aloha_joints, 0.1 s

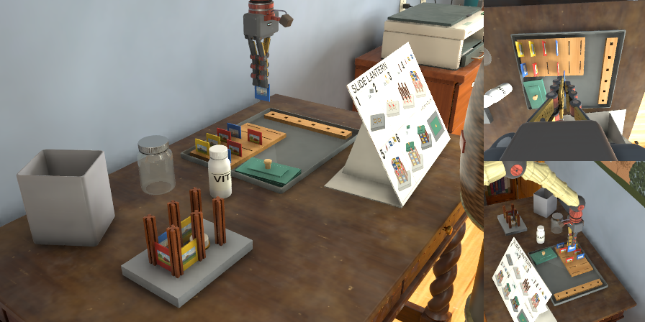R joints 21 44 27 65 0 44 1, 691 -249 197, 0 1 -100, -37 -93 -1, 2. Torso joints 399. Base. Camera 351 1041 629, 27 -85 -45, -96 -28 -3
[0.364, 0.767, 0.472, 1.127, 0.009, 0.769, 0.009, 0.01, 0.399, 0.000, 0.000, 0.000]

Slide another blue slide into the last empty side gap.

[0.313, 0.704, 0.478, 1.176, -0.003, 0.788, -0.054, 0.00, 0.399, 0.000, 0.000, 0.000]
